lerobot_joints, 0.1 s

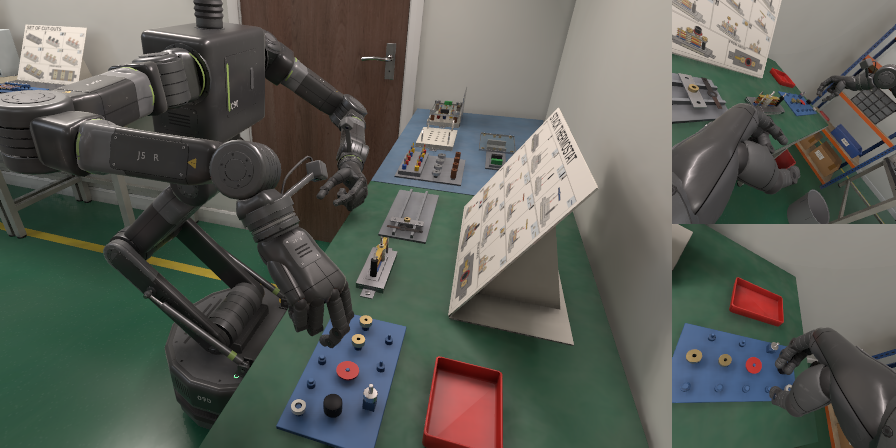R joints 100 85 -99 91 68 -56 39, 486 -568 96, 0 0 -100, 90 -43 0, 24, tips 15 28 124, 24 67 125, 6 66 125, -10 40 65, -21 39 59. L joints 54 27 -81 104 75 -8 60, 367 -153 70, -42 -88 -21, -90 43 0, 19, tips 15 -23 125, 15 -71 125, 6 -44 74, -10 -40 66, -21 -39 60. Torso joints 254. Base. Camera 628 -962 491, -25 83 -50, 95 30 1
{"right_j1.pos": 99.5, "right_j2.pos": 84.6, "right_j3.pos": -98.9, "right_j4.pos": 90.6, "right_j5.pos": 68.3, "right_j6.pos": -55.7, "right_j7.pos": 39.0, "right_grip.pos": 25, "right_thumb_x.pos": 15.0, "right_thumb_y.pos": 27.6, "right_thumb_z.pos": 123.8, "right_index_x.pos": 23.7, "right_index_y.pos": 67.2, "right_index_z.pos": 124.9, "right_middle_x.pos": 6.0, "right_middle_y.pos": 66.4, "right_middle_z.pos": 124.9, "right_ring_x.pos": -9.7, "right_ring_y.pos": 40.1, "right_ring_z.pos": 64.7, "right_little_x.pos": -21.4, "right_little_y.pos": 38.8, "right_little_z.pos": 59.0, "left_j1.pos": 53.7, "left_j2.pos": 27.2, "left_j3.pos": -81.3, "left_j4.pos": 104.3, "left_j5.pos": 75.3, "left_j6.pos": -8.5, "left_j7.pos": 60.1, "left_grip.pos": 20, "left_thumb_x.pos": 14.7, "left_thumb_y.pos": -22.9, "left_thumb_z.pos": 124.7, "left_index_x.pos": 15.1, "left_index_y.pos": -70.8, "left_index_z.pos": 125.3, "left_middle_x.pos": 6.5, "left_middle_y.pos": -43.8, "left_middle_z.pos": 74.4, "left_ring_x.pos": -9.7, "left_ring_y.pos": -40.2, "left_ring_z.pos": 66.3, "left_little_x.pos": -21.5, "left_little_y.pos": -39.2, "left_little_z.pos": 60.1, "t1.pos": 253.6, "forward.pos": 0.0, "left.pos": 0.0, "turn_left.pos": 0.0}

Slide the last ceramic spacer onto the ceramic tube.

{"right_j1.pos": 98.6, "right_j2.pos": 84.9, "right_j3.pos": -97.9, "right_j4.pos": 83.9, "right_j5.pos": 70.8, "right_j6.pos": -54.2, "right_j7.pos": 34.5, "right_grip.pos": 23, "right_thumb_x.pos": 15.2, "right_thumb_y.pos": 28.0, "right_thumb_z.pos": 123.9, "right_index_x.pos": 23.7, "right_index_y.pos": 67.0, "right_index_z.pos": 124.7, "right_middle_x.pos": 6.1, "right_middle_y.pos": 66.1, "right_middle_z.pos": 124.7, "right_ring_x.pos": -9.7, "right_ring_y.pos": 40.6, "right_ring_z.pos": 63.5, "right_little_x.pos": -21.4, "right_little_y.pos": 39.4, "right_little_z.pos": 58.3, "left_j1.pos": 53.8, "left_j2.pos": 27.3, "left_j3.pos": -81.3, "left_j4.pos": 104.3, "left_j5.pos": 75.3, "left_j6.pos": -8.4, "left_j7.pos": 60.0, "left_grip.pos": 21, "left_thumb_x.pos": 14.5, "left_thumb_y.pos": -22.9, "left_thumb_z.pos": 124.7, "left_index_x.pos": 14.4, "left_index_y.pos": -70.9, "left_index_z.pos": 125.4, "left_middle_x.pos": 6.4, "left_middle_y.pos": -43.8, "left_middle_z.pos": 75.1, "left_ring_x.pos": -9.7, "left_ring_y.pos": -40.9, "left_ring_z.pos": 65.9, "left_little_x.pos": -21.3, "left_little_y.pos": -39.2, "left_little_z.pos": 60.4, "t1.pos": 253.6, "forward.pos": -0.1, "left.pos": 0.1, "turn_left.pos": 0.0}
